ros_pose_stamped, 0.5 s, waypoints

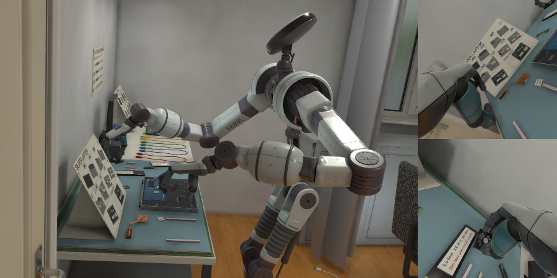R 791 -231 89, 0 0 -100, 99 14 0, 34, tips 19 32 153, 34 83 155, 9 88 155. L 559 455 166, 36 17 -92, -90 33 -30, 24, tips 24 -27 133, 25 -89 135, 9 -54 92. Base. Camera 702 1826 751, -18 -95 -25, -98 15 11
right_pose: {position: {x: 0.7911, y: -0.2312, z: 0.0889}, orientation: {x: 0.657, y: 0.754, z: 0.000, w: 0.003}}
right_gripper: {position: 0.0338}
right_thumb: {thumb_x: 0.0189, thumb_y: 0.0315, thumb_z: 0.1533}
right_index: {index_x: 0.0339, index_y: 0.0834, index_z: 0.1546}
right_middle: {middle_x: 0.0090, middle_y: 0.0881, middle_z: 0.1548}
left_pose: {position: {x: 0.5589, y: 0.4547, z: 0.1660}, orientation: {x: -0.576, y: 0.791, z: -0.040, w: 0.201}}
left_gripper: {position: 0.0237}
left_thumb: {thumb_x: 0.0241, thumb_y: -0.0275, thumb_z: 0.1329}
left_index: {index_x: 0.0248, index_y: -0.0887, index_z: 0.1352}
left_middle: {middle_x: 0.0087, middle_y: -0.0545, middle_z: 0.0925}
base: {forward: 0.0000, left: 0.0000, turn_left: 0.000}

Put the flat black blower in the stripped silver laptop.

right_pose: {position: {x: 0.6884, y: -0.0497, z: 0.0876}, orientation: {x: 0.708, y: 0.706, z: 0.000, w: 0.002}}
right_gripper: {position: 0.0193}
right_thumb: {thumb_x: 0.0240, thumb_y: 0.0567, thumb_z: 0.1463}
right_index: {index_x: 0.0326, index_y: 0.0721, index_z: 0.1516}
right_middle: {middle_x: 0.0081, middle_y: 0.0756, middle_z: 0.1508}
left_pose: {position: {x: 0.5590, y: 0.4548, z: 0.1658}, orientation: {x: -0.576, y: 0.791, z: -0.040, w: 0.201}}
left_thumb: {thumb_x: 0.0242, thumb_y: -0.0276, thumb_z: 0.1329}
left_index: {index_x: 0.0246, index_y: -0.0893, index_z: 0.1351}
left_middle: {middle_x: 0.0087, middle_y: -0.0545, middle_z: 0.0926}
base: {forward: 0.0001, left: -0.0001, turn_left: 0.000}
